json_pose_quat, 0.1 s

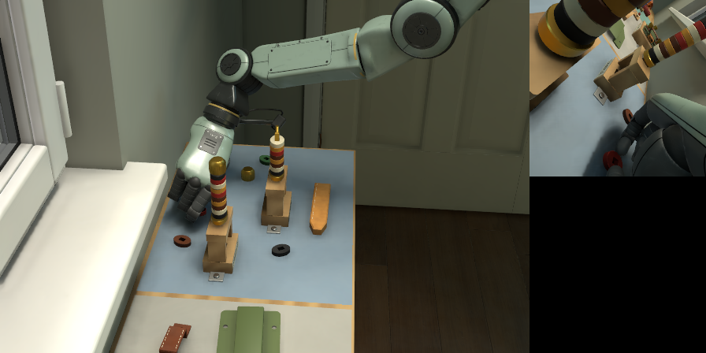R 645 183 5, 34 9 -93, -24 97 0, 7, tips 23 36 129, 24 73 131, 8 52 85, -13 49 76. Camera 33 1152 813, 37 -76 -54, -90 -43 0
{"arm": {"position": [0.645, 0.183, 0.005], "rotation": [0.179, -0.121, 0.976, 0.023], "gripper": 0.007, "thumb": [0.023, 0.036, 0.129], "index": [0.024, 0.073, 0.131], "middle": [0.008, 0.052, 0.085], "ring": [-0.013, 0.049, 0.076]}}

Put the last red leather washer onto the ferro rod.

{"arm": {"position": [0.647, 0.179, 0.016], "rotation": [0.206, -0.087, 0.975, 0.017], "gripper": 0.000, "thumb": [0.023, 0.042, 0.127], "index": [0.025, 0.066, 0.128], "middle": [0.008, 0.052, 0.082], "ring": [-0.013, 0.049, 0.073]}}
